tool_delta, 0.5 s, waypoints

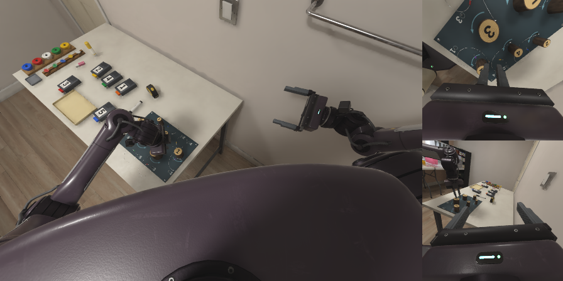R 247 442 343, -92 7 39, 34 -37 86, 110. L -203 646 283, 3 97 23, -13 -22 97, 16. Base. Camera 762, 0 90 43, 100 0 0

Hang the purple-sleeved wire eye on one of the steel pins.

R500500499500500500500 L475460520523512451500 B500500500
